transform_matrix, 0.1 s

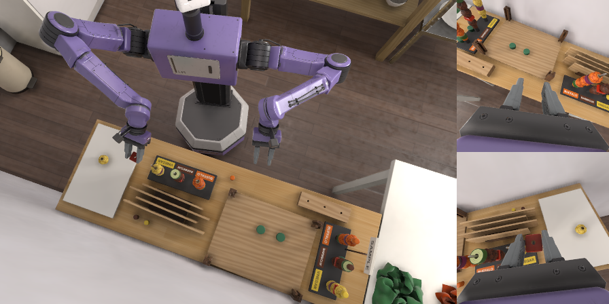R 512 -178 223, 64 -19 -74, -28 -96 0, 37. L 473 301 249, 67 0 -74, 0 -100 0, 39. Base. Camera 701 207 1303, -23 -3 -97, -12 99 0
right matrix: 0.715 -0.281 0.640 0.512 -0.207 -0.960 -0.190 -0.178 0.667 0.003 -0.745 0.223; gripper: 0.037
left matrix: 0.741 0.001 0.672 0.473 0.001 -1.000 0.001 0.301 0.672 0.000 -0.741 0.249; gripper: 0.039
base: 0.000 0.000 0.000

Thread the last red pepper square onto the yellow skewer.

right matrix: 0.728 -0.213 0.652 0.528 -0.157 -0.977 -0.145 -0.130 0.667 0.003 -0.745 0.227; gripper: 0.035
left matrix: 0.741 0.000 0.672 0.473 0.001 -1.000 0.000 0.301 0.672 0.001 -0.741 0.249
base: 0.000 0.000 0.001
